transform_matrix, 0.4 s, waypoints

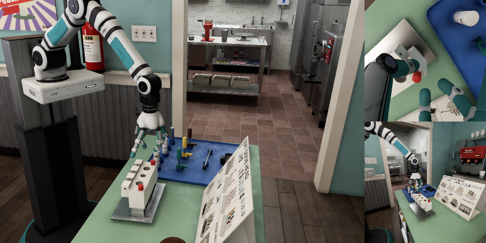R 641 103 182, 1 -1 -100, 84 54 0, 38, tips 0 -27 147, 113 -37 129, 16 22 147, -16 21 147, -113 -36 129. Camera 1489 -605 756, -64 66 -39, 72 70 1
matrix: -0.540 0.842 0.008 0.641 0.842 0.540 -0.007 0.103 -0.010 0.003 -1.000 0.182; gripper: 0.038; thumb: 0.000 -0.027 0.147; index: 0.113 -0.037 0.129; middle: 0.016 0.022 0.147; ring: -0.016 0.021 0.147; little: -0.113 -0.036 0.129

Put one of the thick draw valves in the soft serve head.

matrix: -0.933 0.360 0.006 0.593 0.360 0.933 -0.006 0.164 -0.008 -0.003 -1.000 0.157; gripper: 0.039; index: 0.112 -0.037 0.129; little: -0.113 -0.036 0.130
